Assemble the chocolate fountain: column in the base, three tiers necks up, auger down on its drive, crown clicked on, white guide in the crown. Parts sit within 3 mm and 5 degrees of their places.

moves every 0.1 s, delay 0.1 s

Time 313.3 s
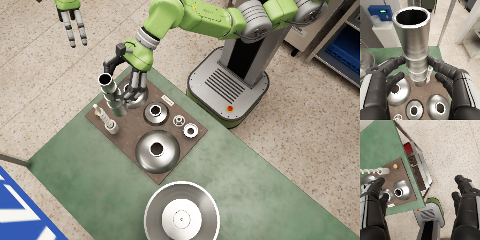C572 R415698394489593465454526585126t518426647i518574647m482574647r482426647e483676445 L462675327442558442430501571034t518519645i518469647m482460647r482540647e559678387

L532507458499495500500
L531506457500495500500
L530506456500495500500
L529507455499496500500
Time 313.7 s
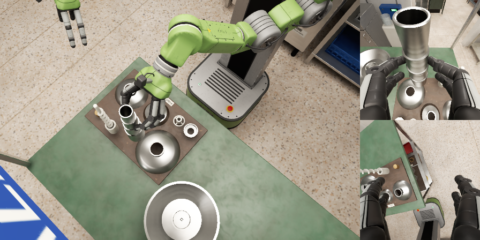C572 R415698394489593465454526585126t518426647i518574647m482574647r482426647e483676446 L474678308447558438425501566034t518519645i518469647m482460647r482540647e565681381

L528507455499496500500
L528506455499496500500
L528505455499496500500
L527506456499497500500
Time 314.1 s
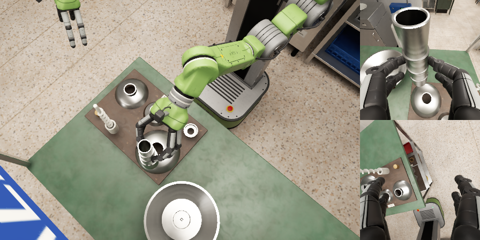C572 R415698394488593465454526585126t518426647i518574647m482574647r482426647e483676446 L486682288451558435421502562034t518519645i518469647m482460647r482540647e569682374

L527506456499497500500
L527505456499496500500
L527505455499496500500
L527507456499496501500
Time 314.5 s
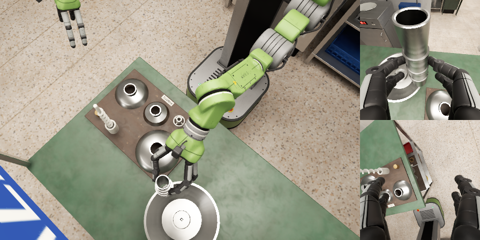C572 R415698394488593465454526585126t518426647i518574647m482574647r482426647e483676446 L496686268454558433418502558034t518519645i518469647m482460647r482540647e572680365

L525508460499496501500
L522511466499497500500
L516516476499498500500
L510521486
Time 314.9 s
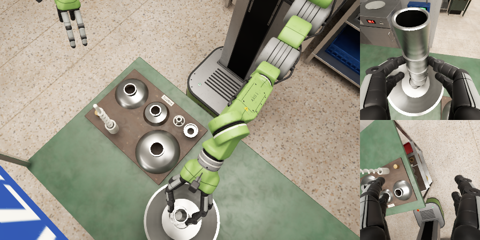C572 R415698393488593465454526585126t518426647i518574647m482574647r482426647e483676446 L506691250458558430416503554034t518519645i518469647m482460647r482540647e574678356

L504519495
L502513500
L501505503
hold
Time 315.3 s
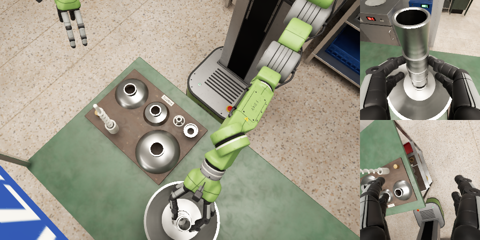C572 R415698393488593465454526585126t518426647i518574647m482574647r482426647e483676446 L507700247458558430415503553034t518519645i518469647m482460647r482540647e576680355

L501497502
hold
hold
hold
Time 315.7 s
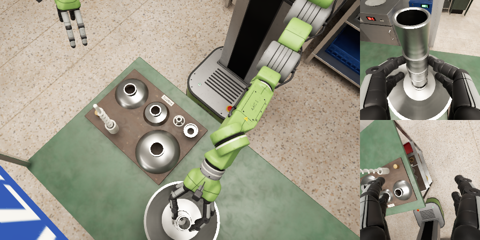C572 R415698393488593465454526585126t518426647i518574647m482574647r482426647e483676446 L507700248458558430415503553034t518519645i518469647m482460647r482540647e576680355

L501497502
L501496503
hold
hold
hold
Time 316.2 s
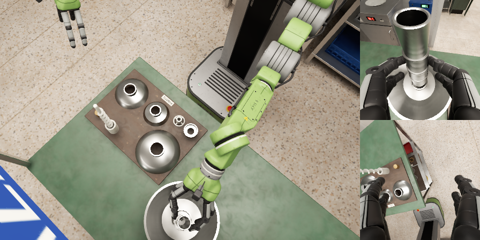C572 R415698393488593465454526585126t518426647i518574647m482574647r482426647e483676446 L507699248458558430415503553034t518519645i518469647m482460647r482540647e576680355

L501499502
L502500502
L502502503
L503502503
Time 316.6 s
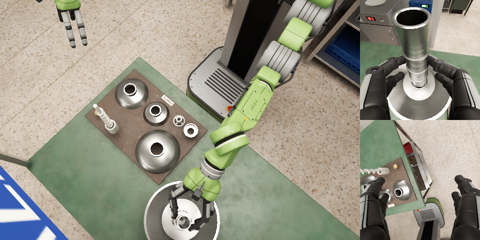C572 R415698393488593465454526585126t518426647i518574647m482574647r482426647e483676446 L507700248458558430415503553034t518519645i518469647m482460647r482540647e576681355

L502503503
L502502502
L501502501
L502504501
